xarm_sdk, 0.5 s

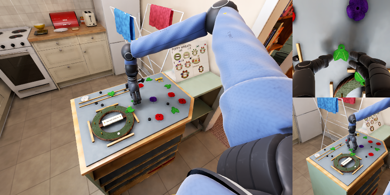R 761 -291 44, 0 0 -100, -100 5 0, 47, tips 0 -36 177, 15 34 178, -15 34 178. Base. Camera 130 -46 680, 65 -35 -68, -48 -88 0
arm.set_servo_cartesian([760.7, -290.5, 44.1, -179.9, -0.2, -92.9])
arm.set_gripper_position(263)
arm.move_thumb(0.0, -35.5, 176.5)
arm.move_index(15.2, 34.0, 177.9)
arm.move_middle(-15.2, 34.2, 177.9)
base.move(0.0, 0.0, 0.0)

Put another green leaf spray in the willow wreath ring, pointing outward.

arm.set_servo_cartesian([760.6, -290.2, 34.7, -179.8, -0.1, -92.8])
arm.set_gripper_position(173)
arm.move_thumb(0.0, -26.4, 176.5)
arm.move_index(15.2, 25.0, 177.9)
arm.move_middle(-15.2, 26.4, 177.8)
